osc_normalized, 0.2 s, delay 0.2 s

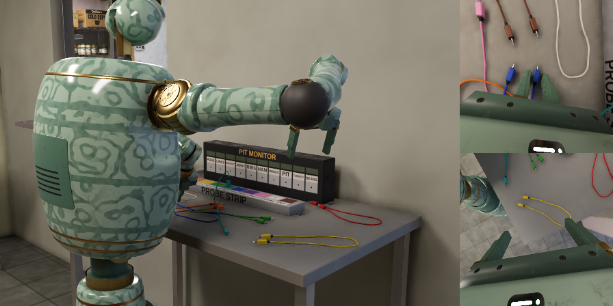R 376 -366 1082, 6 29 -96, 98 -21 0, 110. L 394 218 841, 10 49 -86, 98 -21 -1, 23. Base. Camera -683 -1152 1311, 69 70 -18, 71 -70 0

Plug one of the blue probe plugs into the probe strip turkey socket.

[0.000, 0.000, 0.000, 0.000, 0.000, 0.000, -1.00, 0.001, -0.002, -0.009, 0.000, 0.000, 0.000, 0.58, 0.000, 0.000, 0.000]
